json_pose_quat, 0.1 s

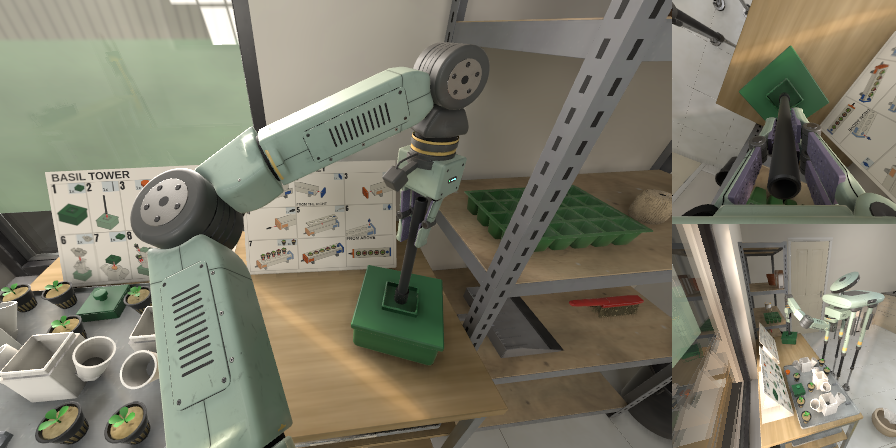R 556 -279 1069, -1 0 -100, 96 29 -1, 18. Base. Head -18 36. Camera 239 -27 1364, 77 -25 -59, -31 -95 0
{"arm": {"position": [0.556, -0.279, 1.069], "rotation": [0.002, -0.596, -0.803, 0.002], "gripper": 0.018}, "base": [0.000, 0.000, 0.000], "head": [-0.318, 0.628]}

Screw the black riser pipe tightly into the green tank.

{"arm": {"rotation": [0.002, -0.616, -0.788, 0.002], "gripper": 0.010}}
